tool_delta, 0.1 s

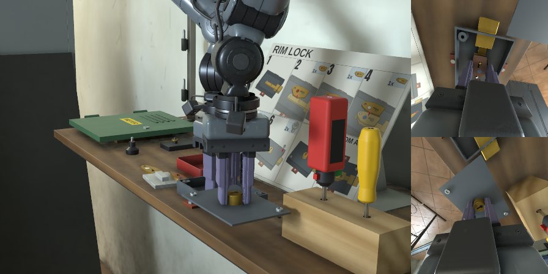R 47 296 870, 0 100 0, 99 0 13, 25. L 32 336 1039, 0 100 0, -86 0 -51, 32. Base. Camera 367, 0 23 97, 100 -1 0

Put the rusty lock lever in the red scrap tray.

R500500499500500500475 L501499490500500500468 B500500500
